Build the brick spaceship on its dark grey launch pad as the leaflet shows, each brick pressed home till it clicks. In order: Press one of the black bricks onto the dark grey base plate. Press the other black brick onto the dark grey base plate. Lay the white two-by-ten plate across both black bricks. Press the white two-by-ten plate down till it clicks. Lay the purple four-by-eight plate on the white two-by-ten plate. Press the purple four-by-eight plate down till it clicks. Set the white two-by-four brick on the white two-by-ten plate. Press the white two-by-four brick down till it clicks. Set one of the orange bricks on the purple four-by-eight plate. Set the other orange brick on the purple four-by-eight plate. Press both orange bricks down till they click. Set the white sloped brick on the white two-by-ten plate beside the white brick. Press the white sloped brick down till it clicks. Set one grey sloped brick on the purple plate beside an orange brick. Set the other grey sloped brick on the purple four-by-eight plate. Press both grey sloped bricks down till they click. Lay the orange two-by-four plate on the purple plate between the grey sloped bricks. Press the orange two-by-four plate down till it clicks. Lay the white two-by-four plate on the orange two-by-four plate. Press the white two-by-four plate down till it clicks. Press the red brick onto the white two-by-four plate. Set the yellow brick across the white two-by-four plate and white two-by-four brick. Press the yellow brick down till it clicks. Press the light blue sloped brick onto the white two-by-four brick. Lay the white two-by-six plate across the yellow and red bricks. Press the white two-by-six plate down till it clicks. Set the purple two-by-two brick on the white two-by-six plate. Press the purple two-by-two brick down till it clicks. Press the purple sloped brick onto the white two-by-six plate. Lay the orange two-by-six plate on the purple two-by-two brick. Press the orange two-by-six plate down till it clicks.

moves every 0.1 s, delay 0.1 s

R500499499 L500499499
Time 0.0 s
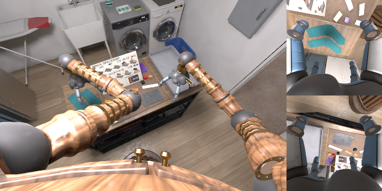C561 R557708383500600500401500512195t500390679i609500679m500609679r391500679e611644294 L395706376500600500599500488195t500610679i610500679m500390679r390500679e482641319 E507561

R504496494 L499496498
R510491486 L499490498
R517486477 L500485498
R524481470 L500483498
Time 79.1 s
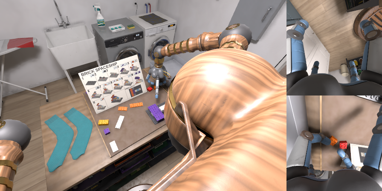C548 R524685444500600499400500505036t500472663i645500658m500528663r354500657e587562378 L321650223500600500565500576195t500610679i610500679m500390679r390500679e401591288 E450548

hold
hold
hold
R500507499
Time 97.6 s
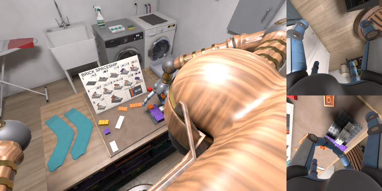C548 R527674391493600498531500405007t500485660i637500665m500511659r363500665e612548355 L321650224500600500565500576195t500610679i610500679m500390679r390500679e401592289 E450548

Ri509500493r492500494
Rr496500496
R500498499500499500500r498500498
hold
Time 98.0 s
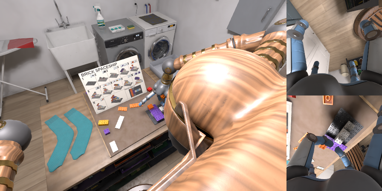C548 R527675391493600497531499405014t500483663i645500658m500516663r355500658e612548355 L321650224500600500565500576195t500610679i610500679m500390679r390500679e400591289 E450548

hold
R500497499
R500490499t500494499m500506500
R500481498t500489499m500512500
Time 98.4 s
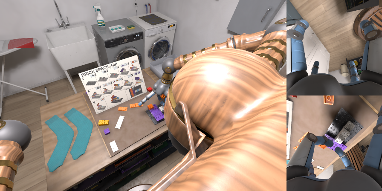C548 R527673391493600497531499405017t500481663i646500658m500518663r354500657e612547355 L321650224500600500565500576195t500610679i610500679m500390679r390500679e400591289 E450548

R500471498t500485500m500516500
R500465498t500486505m500518508
R500469498t500485514m500517515e498478494
R501478499t500485514m500514512
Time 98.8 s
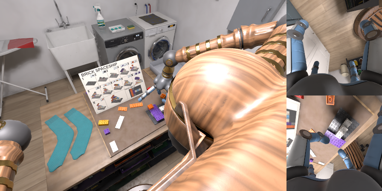C548 R527660391493600497531500405056t500463669i646500658m500538671r354500657e613537351 L321650224500600500565500576195t500610679i610500679m500390679r390500679e400592289 E450548

R500488500t500489509m500511508
Rt500494503
hold
Rt500498500
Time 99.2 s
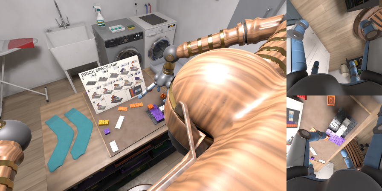C548 R527657391493600497531499405078t500452678i646500658m500549679r354500657e613535350 L321650224500600500565500576195t500610679i610500679m500390679r390500679e400592289 E450548

hold
hold
R501501505501506500500t500505498m500495498
R503503514502513500500t500510491m500489490
R504506523503520500500t500510491
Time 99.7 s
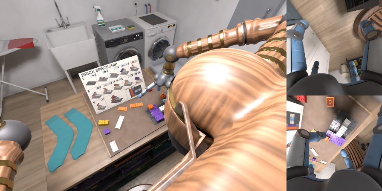C548 R528658395493600499522501402068t500456675i646500658m500544675r354500657e613536351 L321650224500600500565500576195t500610679i610500679m500390679r390500679e400592289 E450548

R505508529504525500500t500510489m500489487e494508510
R505508533504527501500t500505493m500495493e493508511
R505507533505527502500t500503496m500496495
R505508532505528502500m500497499
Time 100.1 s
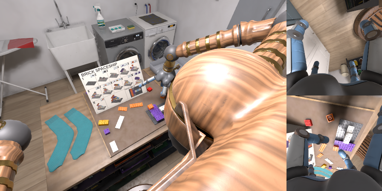C548 R530662409493599507482506402048t500465664i646500658m500534663r354500657e611540354 L321650224500600500565500576195t500610679i610500679m500390679r390500679e400591289 E450548

R504509533505528502500t500501499
R504509534505527503500t500502499e493516512
R503510535505527504500t500503499e493517512
R500511536505527505500t500501500i499500501m500496498r501500501e492519513
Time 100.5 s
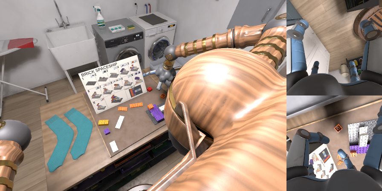C548 R532667425493598516442509419044t500467663i646500658m500531663r354500657e609547358 L321650224500600500565500576195t500610679i610500679m500390679r390500679e400591289 E450548

R498512536505527505500i501500500m500500499r500500501e491522514
R497512538505527506500t500500499i499500500m500498498r501500501
R497512538505527506500t500503497i496500504m500495497r506500505
R496513537505526507500t500506496i492500507m500491495r508500507
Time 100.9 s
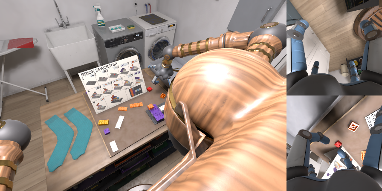C548 R531672443493597525413506451040t500468662i643500661m500528661r358500661e606557363 L321650224500600500565500576195t500610679i610500679m500390679r390500679e400591289 E450548

R495513535505524507500t500505498i492500506m500493497r508500506
R497510528505519505500t500498502i505500495m500506504r495500496
R498506519504513504500i507500494
R499501508502507502500i508500493r491500492
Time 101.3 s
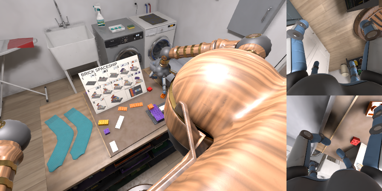C548 R529677456493595532402500479039t500470662i643500660m500528662r359500662e602567367 L321650223500600500565500576195t500610679i610500679m500390679r390500679e400591289 E450548

Rm500503501e497501505
R500498499i501500499r496500497
Rr495500496
R500500499r496500496
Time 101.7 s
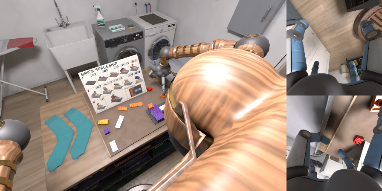C548 R529677457494594532402500481043t500469663i646500658m500531663r355500659e602566368 L321649223500600500565500576195t500610679i610500679m500390679r390500679e400591289 E450548

R500505498r499500499
R500510498r499500499
R500513499r497500497
R500512499501500500500r497500497
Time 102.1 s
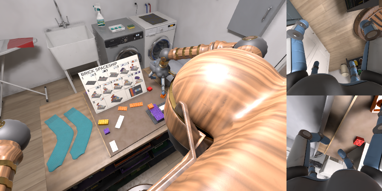C548 R529681457494594532402500481043t500469663i646500658m500531663r356500659e601569368 L321649223500600500565500576195t500610679i610500679m500390679r390500679e400591289 E450548

R498506499
R497501500
R497500501
R496499501
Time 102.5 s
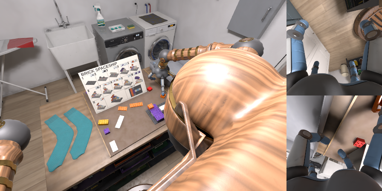C548 R528682458494595531402500480043t500469663i648499656m500531663r356500660e600570369 L321649224500600500565500576195t500610679i610500679m500390679r390500679e400591289 E450548

R496499501
R495499501i497502503
R495500501
R495500501i496502504
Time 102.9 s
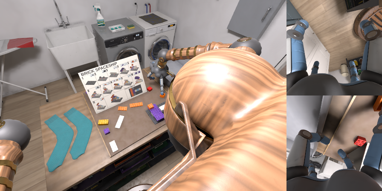C548 R526682459494595531402500480043t500469663i648499656m500531663r356500660e598570370 L321649224500600500565500576195t500610679i610500679m500390679r390500679e400591289 E450548

R495501501
R495502501i497502503
R496502501i496502503
R497502501
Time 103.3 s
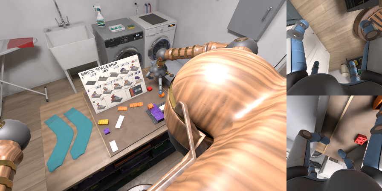C548 R524682460494595531402500480043t500469663i645501659m500531663r356500660e597571372 L321649224500600500565500576195t500610679i610500679m500390679r390500679e400591289 E450548

R496502502i495500504
R496502502i494499505e496504503
R497501503i502497497e497502502
R497501503i504496495e496502503
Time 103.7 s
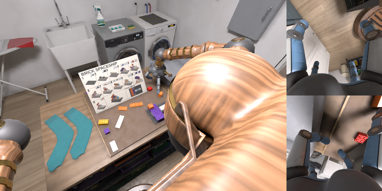C548 R523683461494595531402500481043t500469663i637502665m500531663r356500660e595571373 L321649224500600500565500576195t500610679i610500679m500390679r390500679e400591289 E450548

R496499502i511498491
R495498501
R494497502
R493498503i503500497
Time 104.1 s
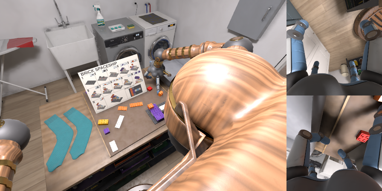C548 R520683463494594533402500481043t500469663i645500658m500531663r356500660e593572374 L321648223500600500565500576195t500610679i610500679m500390679r390500679e400591289 E450548

R492498504
R491497504
R492493504i503500497
R493489503
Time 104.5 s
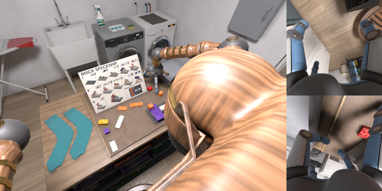C548 R517682465494594533402500481043t500469663i643500660m500531663r356500660e590572376 L321648223500600500565500576195t500610679i610500679m500390679r390500679e400591289 E450548

R495484502
R497482500
R499488499
hold
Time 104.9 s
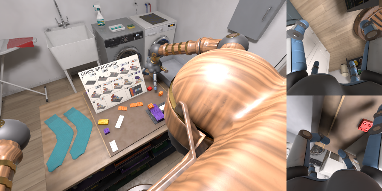C548 R515676466494594533402500481043t500469663i643500660m500531663r356500660e590569376 L321648223500600500565500576195t500610679i610500679m500390679r390500679e400591289 E450548

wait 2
R500498498
R502495498
R505490498500499500500e499493501
R511490496499499500500
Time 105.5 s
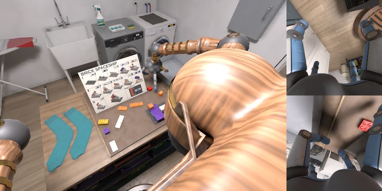C548 R516675466494594533402500480043t500469663i643500660m500531663r356500660e591567376 L321648223500600500565500576195t500610679i610500679m500390679r390500679e400590289 E450548

R520496493498498500500
R521502489498497500500
R514503486498498500500
R506502488498499499500
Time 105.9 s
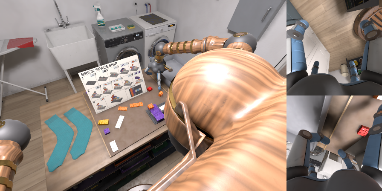C548 R523675463493595530403500477043t500469663i643500660m500531663r356500660e596567372 L321649223500600500565500576195t500610679i610500679m500390679r390500679e400591289 E450548

hold
R499499498
hold
hold
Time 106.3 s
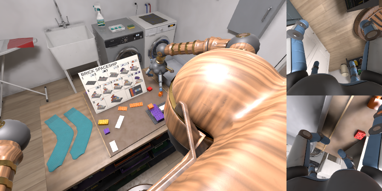C548 R524676461493596529403500477043t500469663i643500660m500531663r356500660e596567372 L321649223500600500565500576195t500610679i610500679m500390679r390500679e400591289 E450548

hold
hold
R501499499
hold
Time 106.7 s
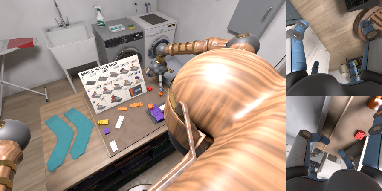C548 R524676461493596529403500477043t500469663i643500660m500531663r356500660e596567372 L321649223500600500565500576195t500610679i610500679m500390679r390500679e400591289 E450548

hold
hold
R500504498
R500510497
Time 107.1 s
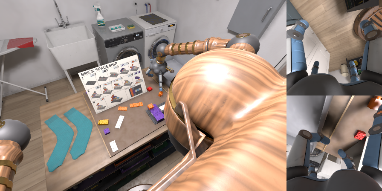C548 R524677461493596529403500477043t500469663i643500660m500531663r356500660e596568372 L321649223500600500565500576195t500610679i610500679m500390679r390500679e400591289 E450548

R500513497
R501512497e496508503
R499506498e497504502
R498501500i502500498e495503503
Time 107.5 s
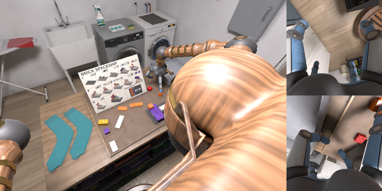C548 R524680460494596527403500476043t500469663i644499660m500531663r356500660e595569373 L321648224500600500565500576195t500610679i610500679m500390679r390500679e400590289 E450548

R497500502502500501500i503501497e497504502
R497500502e497503502
R497500501i503501497
R496499502i499502500
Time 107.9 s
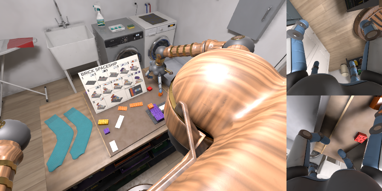C548 R522681462493596527403500476043t500469663i645499658m500531663r356500660e594570374 L321649224500600500565500576195t500610679i610500679m500390679r390500679e400591289 E450548

R496500501
R495499502
R496500502i499501500
R497502502i499501500
